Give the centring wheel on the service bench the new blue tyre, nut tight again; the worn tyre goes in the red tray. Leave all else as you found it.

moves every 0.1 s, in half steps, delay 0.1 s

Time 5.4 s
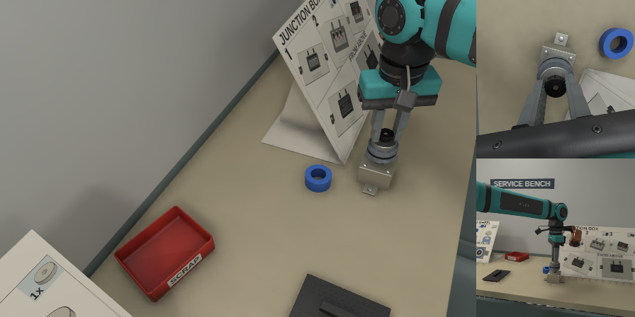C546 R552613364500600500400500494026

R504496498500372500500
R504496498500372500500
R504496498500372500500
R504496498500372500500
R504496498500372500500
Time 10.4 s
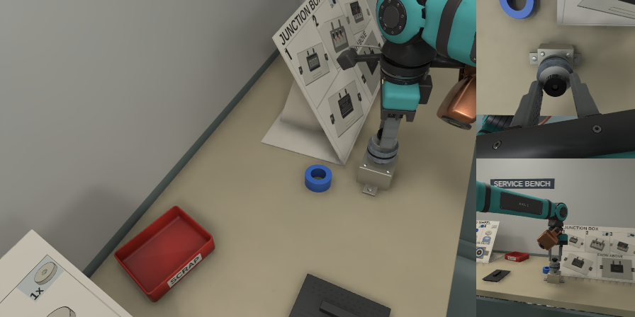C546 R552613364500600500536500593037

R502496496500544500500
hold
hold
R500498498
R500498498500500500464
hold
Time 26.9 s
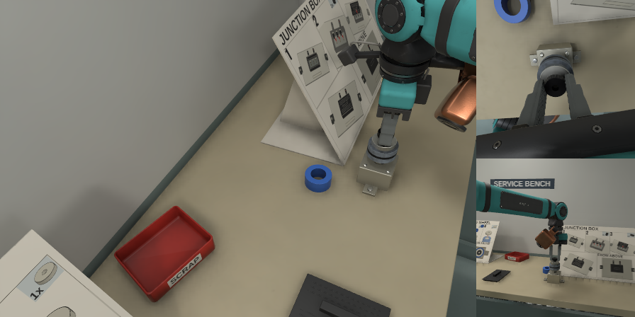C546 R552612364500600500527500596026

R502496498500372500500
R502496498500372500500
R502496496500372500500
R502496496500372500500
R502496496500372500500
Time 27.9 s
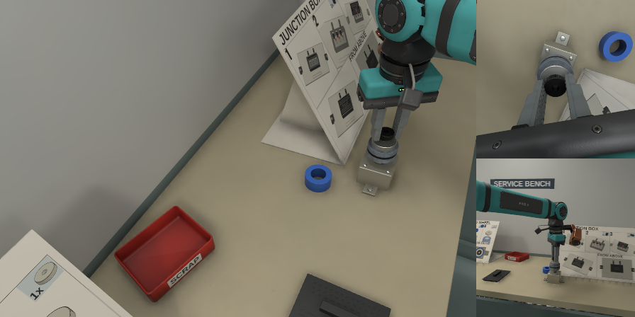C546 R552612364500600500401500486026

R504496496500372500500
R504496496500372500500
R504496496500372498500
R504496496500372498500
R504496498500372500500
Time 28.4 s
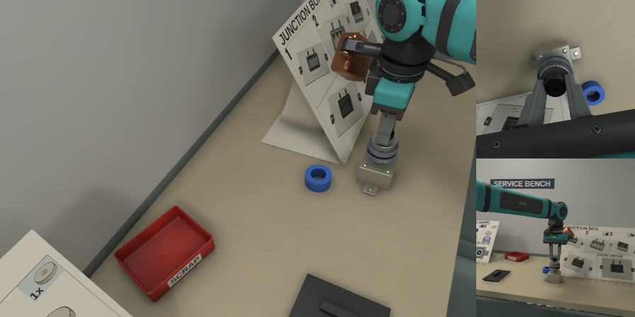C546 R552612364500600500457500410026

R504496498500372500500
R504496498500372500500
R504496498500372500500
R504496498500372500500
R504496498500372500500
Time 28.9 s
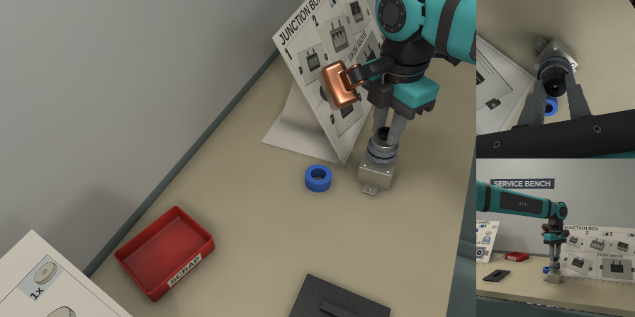C546 R552612364500600500552500415026

R504496498500372500500
R504496498500370500500
R502496498500394500500
R502496498500438500500
R502496498500476500500
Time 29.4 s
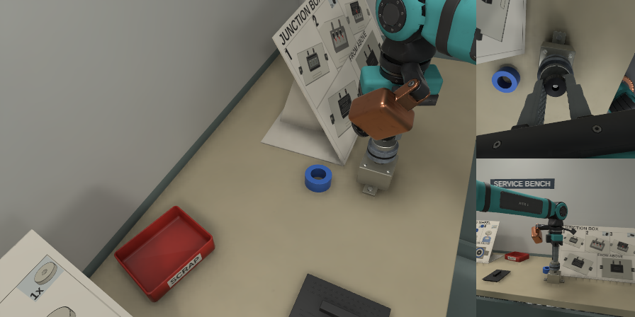C546 R552612364500600500600500494026

hold
hold
hold
R502496498500500500510
hold
hold
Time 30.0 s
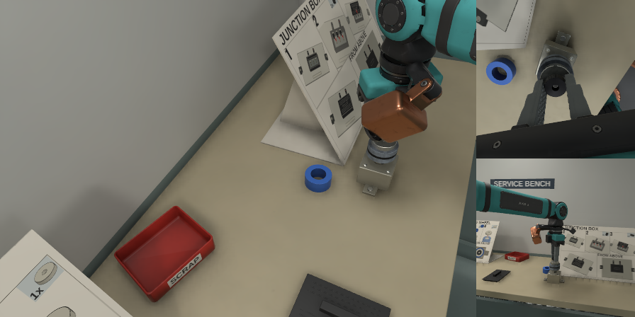C546 R552612364500600500600500505026

hold
R502498498500524500500
R502498498500566500500
R502498498500604500500
R502498498502622500500
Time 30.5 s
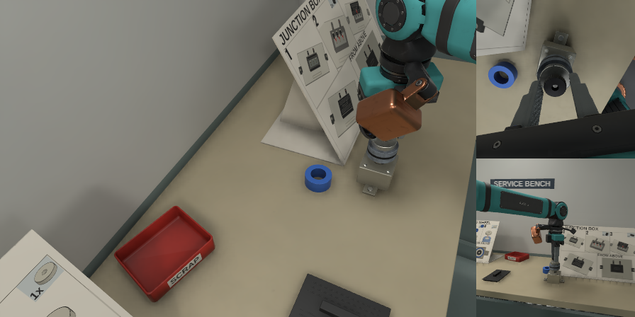C546 R552612364500600500600500490036

R502498498502628500500
R502496498500628500500
R502496498500628500500
R502498498500628500500
R502498498502628500500
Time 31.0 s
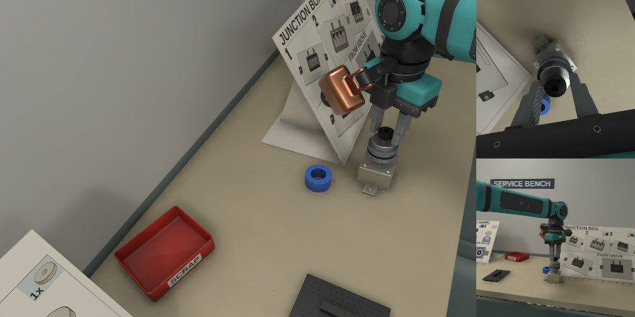C546 R552612364500600499549499413036

R500498498502628500500
R500496498502628500500
R500498496502628500500
R502498496502628500500
R502498496500628500500
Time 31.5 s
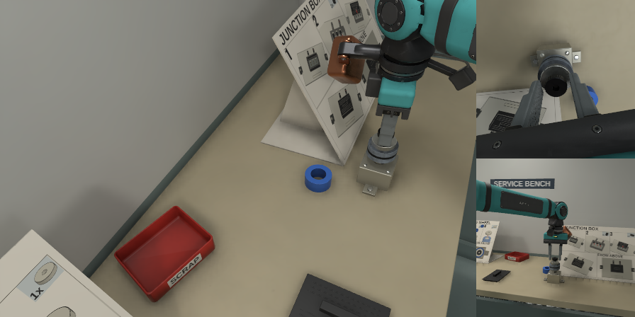C546 R552612364500600500454500411036

R502496498500628500500
R502498498500628500500
R502498498502628500500
R502498498502628500500
R502496498500628500500
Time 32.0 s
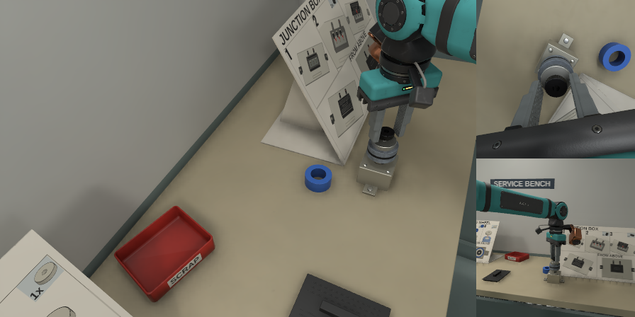C546 R552612364500600500400500490036

R502496498500628500500
R500498498500628500500
R500498498500628500500
R502498498500628500500
R502498498500628500500
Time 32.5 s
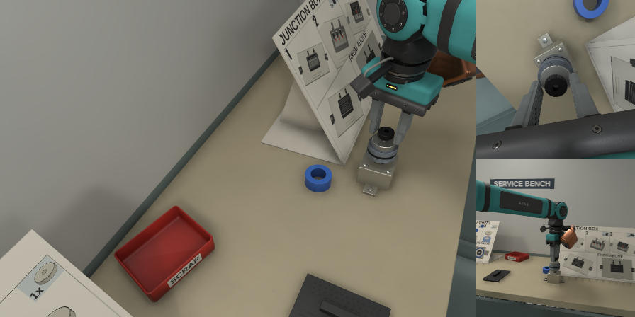C546 R552612364500600500437500578036

R502498498500628500500
R500498498498630500500
R502496498498630500500
R502496498498628500500
R502498498500604500500
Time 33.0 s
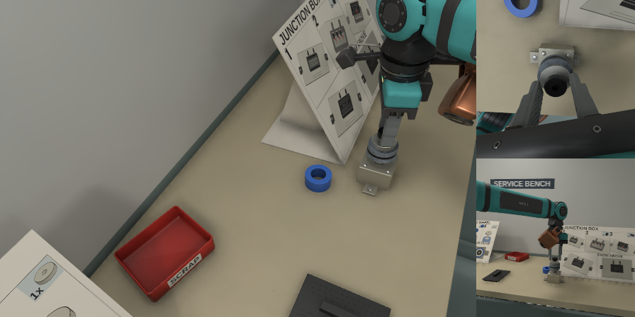C546 R552612364500600500531500595036

R502498498500562500500
hold
hold
hold
hold
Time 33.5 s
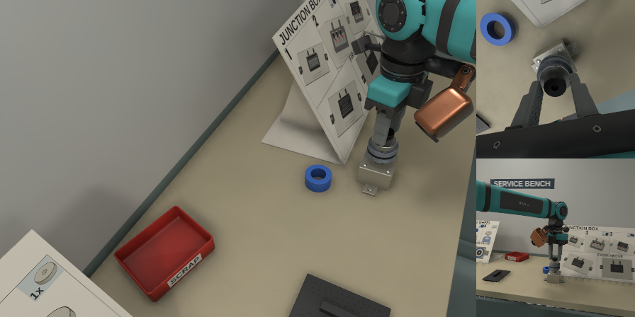C546 R552612364500600500571500570036

R502498496500500500464
hold
hold
R502498498
R502498498500476500500
R502498498500434500500
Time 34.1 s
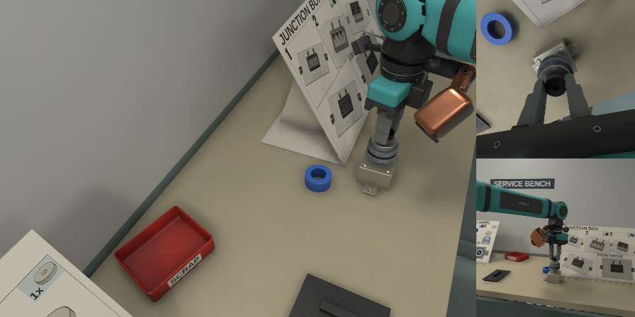C546 R552612364500600500571500570026

R502496498500396500500
R502496498500378500500
R502496498500372500500
R502496498500372500500
R502496498500372500500
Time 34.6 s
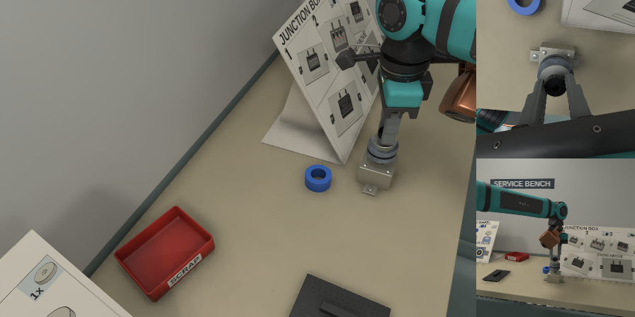C546 R552612364500600500507500600026

R502496498500372500500
R502496496500372500500
R502496496500372500500
R502496496500372500500
R502496496500372500500
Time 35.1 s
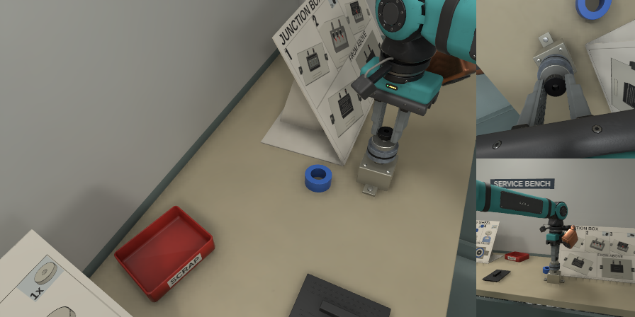C546 R552612364500600500421500561026

R502496496500372500500
R502496496500372500500
R502496496500372500500
R502496496500370500500
R504496496500370500500
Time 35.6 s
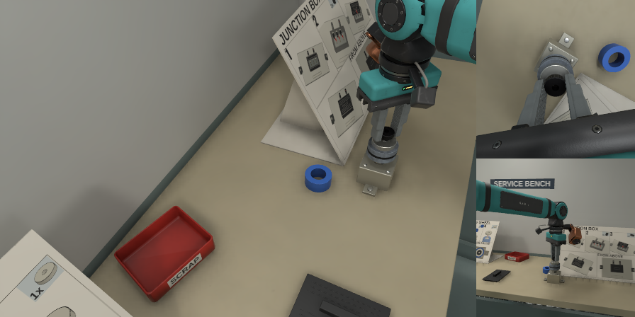C546 R552612364500600500406500467026

R504496496500372500500
R504496496500372500500
R504496496500372500500
R504496498500372500500
R504496498500372500500
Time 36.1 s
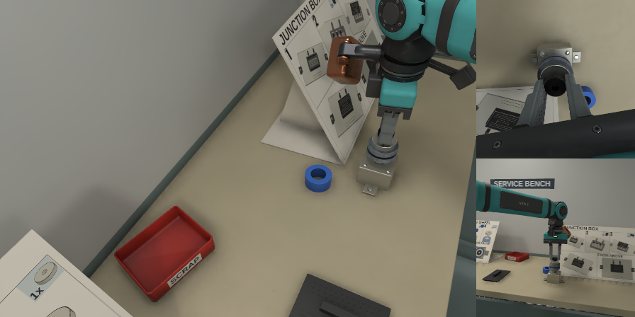C546 R552612364500600500476500403026

R504494498500372500500
R504494498500372500500
R504492498500372500500
R504492498500372500500
R504492498500372500500
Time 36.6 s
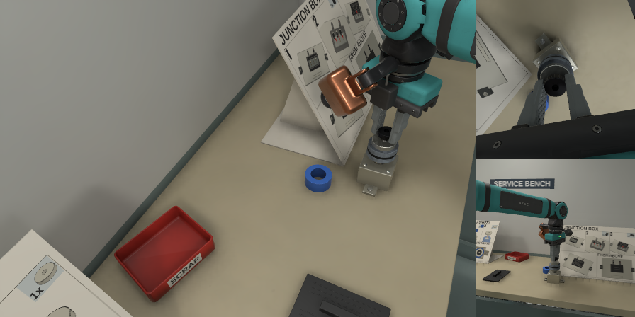C546 R552612364500600500568500427026

R504490498500372500500
R502490498500394500500
R502494498502436500500
hold
hold
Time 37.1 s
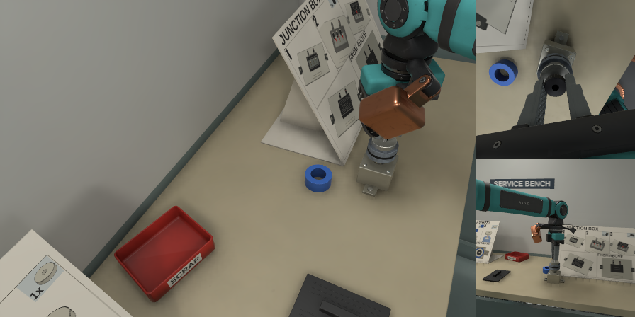C546 R552611364499600500600501503026

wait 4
R500496498
hold
hold
hold
R502478498
R500460496
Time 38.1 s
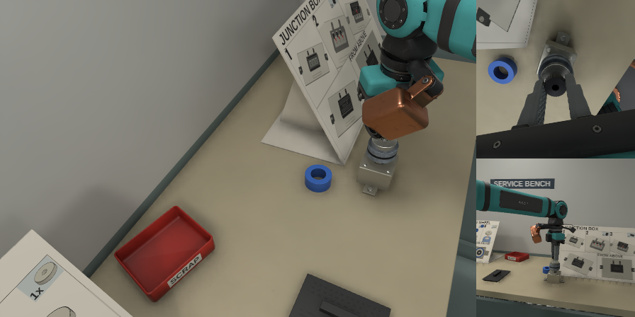C546 R552611364500600500600500505026

R492450487500496500500
R479454472500490498500
R456470449500486498500
R435490429500486500500
R424518416500486502500
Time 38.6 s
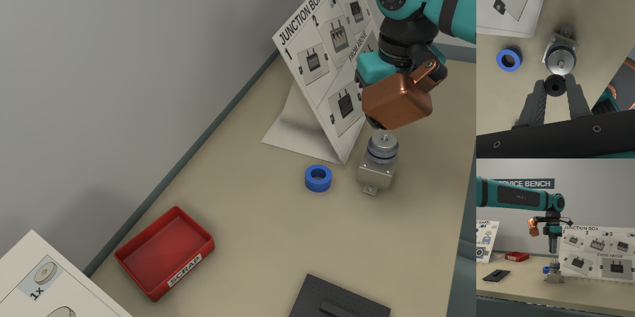C546 R548603360501600500600499510026

R424542416498486502500
R433568425498484502500
R444590438498484500500
R460606454498484500500
R474616469500484502500
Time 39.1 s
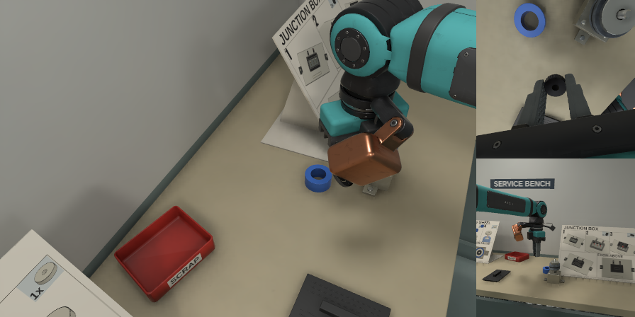C546 R532613344501600500598499521026

R486610482500486502500
R495594489500488502500
R500564496
R502538498
R502516498
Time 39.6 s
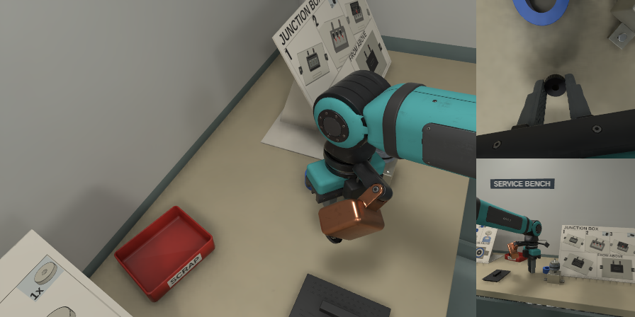C546 R529636340500600500595500531026

hold
R502500498
hold
hold
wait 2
R502498500500498500535
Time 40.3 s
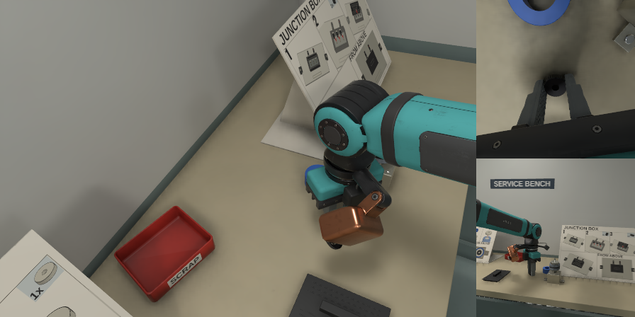C546 R529638339500600500595500531026

hold
R500498498500500500500
hold
R502482498
R502454500500504500500
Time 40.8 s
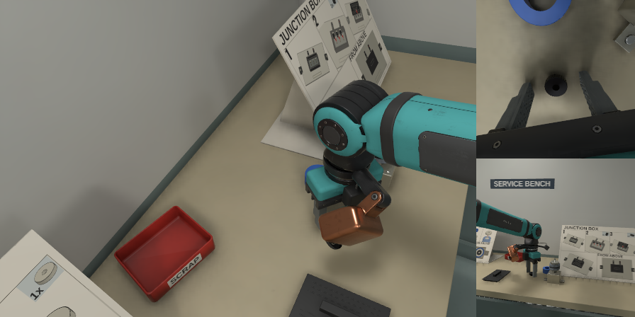C546 R529638339500600500595500531061

R507422505500506500500
R513396511500512500500
R527388525500514500500
R541392540500516500500
R557410558500516500500
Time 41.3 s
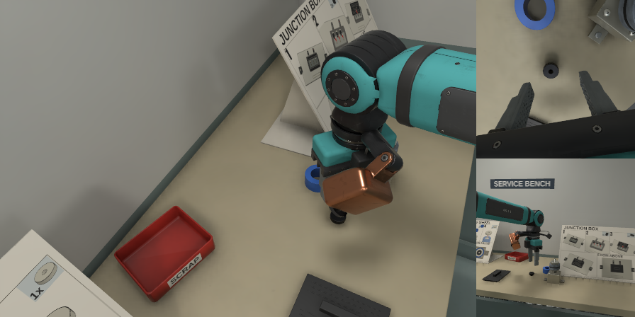C546 R531619342500600500597500524061

R571434572500516500500
R580458581500516500500
R582482585502516498500
R571506572502514498500
R550528551502512498500
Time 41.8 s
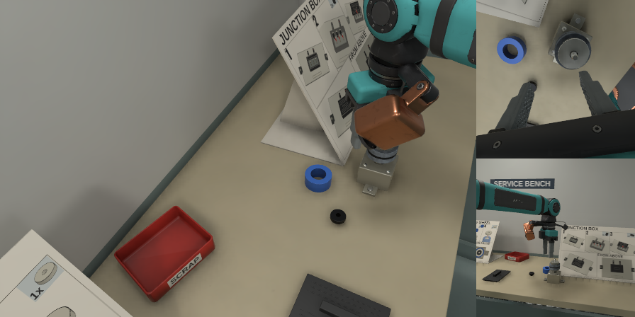C546 R547608359499600500599501512061

R529538527502510500500
R513538509
R506528501
R502514498
hold
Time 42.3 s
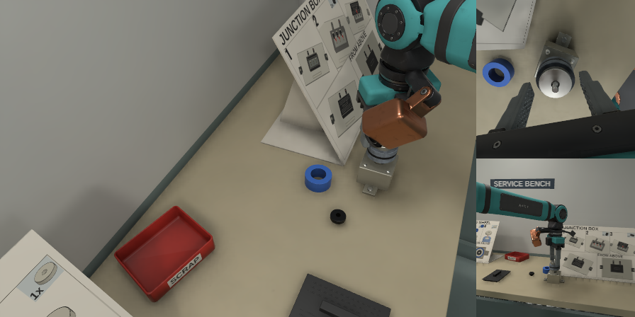C546 R552616364500600500600500507061

hold
hold
R502498498500500500460
R502498498500500500460
R502498498500500500460
R500498498500500500490
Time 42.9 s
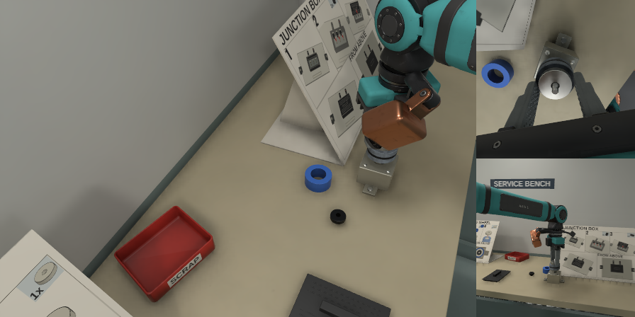C546 R552616364500600500600500507041

R500488498500500500490
R500470498500500500490
R502446498500498500500
R502426498500494500500
R491424491500490500500
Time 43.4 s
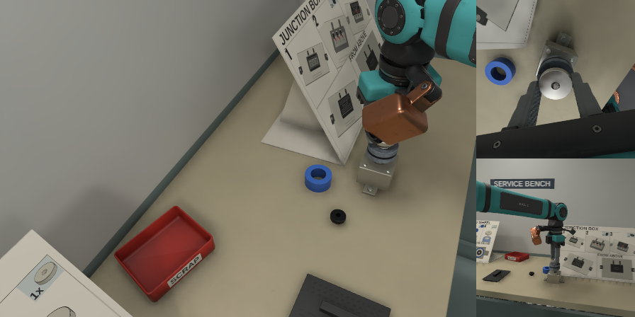C546 R552612364500600500600500507041

R470438481500488500500
R442462468500486500500
R414484456500484500500
R397502448500484500500
R391514444500484500500
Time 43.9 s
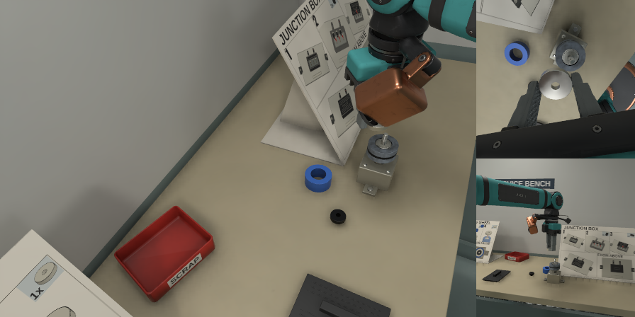C546 R543600360500600500599500516041

R391530444500484502500
R395546446498484502500
R406564451498484502500
R420582457498484502500
R438598467500484502500
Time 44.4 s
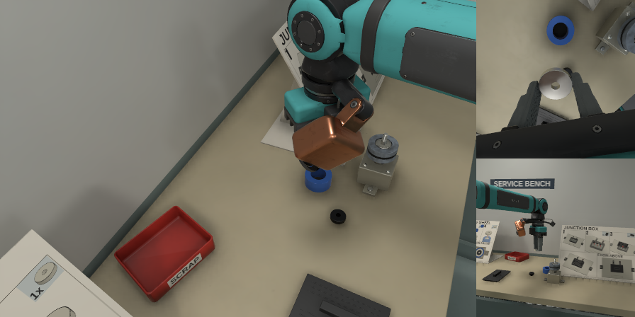C546 R519608348501600500596499528041

R453612475500484502500
R470612483500486502500
R485602490498486500500
R495578495500490500500
R500552496
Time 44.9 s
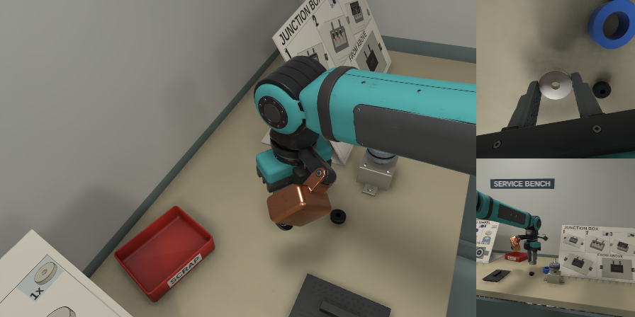C546 R509631343500600500592500539041

R502526498
R502510498
hold
hold
hold
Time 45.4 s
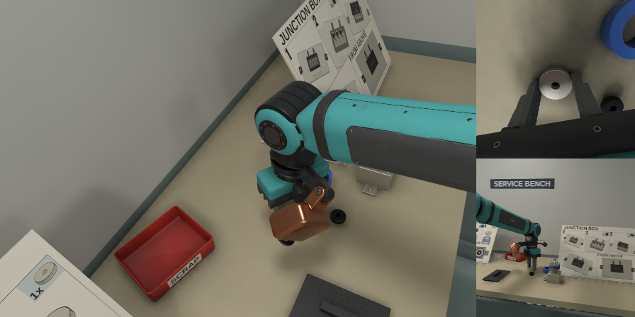C546 R509639343500600500591500541041

R502498498500500500530
hold
hold
hold
R502482500
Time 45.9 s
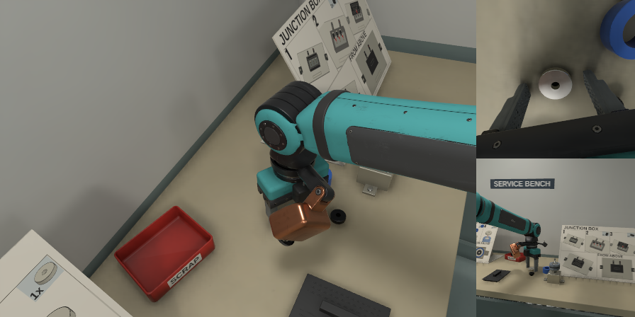C546 R509639343500600500591500541071

R502456500500504502500
R510426503500508502500
R521402508500514500500
R538394516500516500500
R557398524500518500500
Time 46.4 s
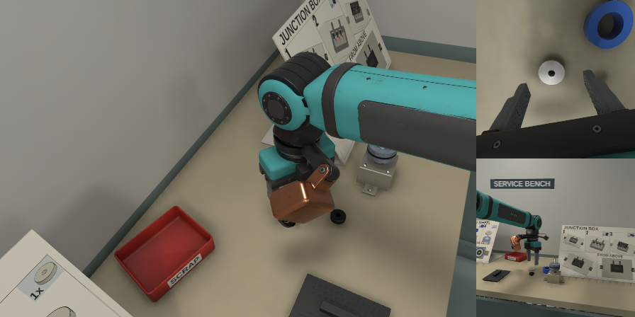C546 R511626344500600500593500536071

R576414533500518500500
R591432542500518500500
R600450547500516498500
R606466550500516498500
R611480552502516498500
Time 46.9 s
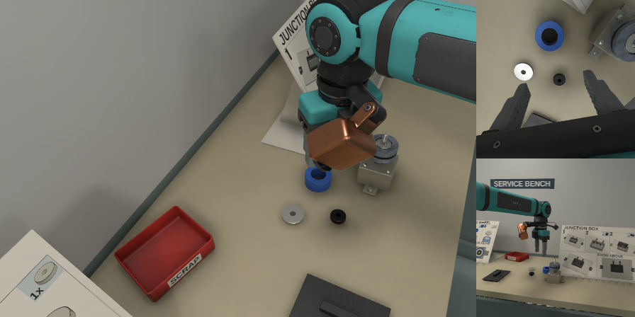C546 R529610353499600499597501524071

R611492552502518498500
R600504545502518498500
R581518535500518498500
R553536524500514500500
R527556511502510500500
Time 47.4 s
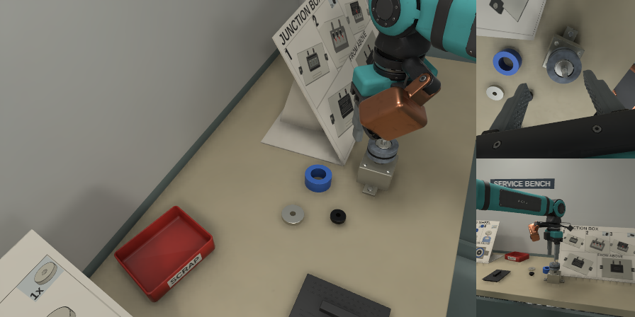C546 R550610363500600499599500511071

R510560503502506500500
R504550498
R502530498
R502514498
hold
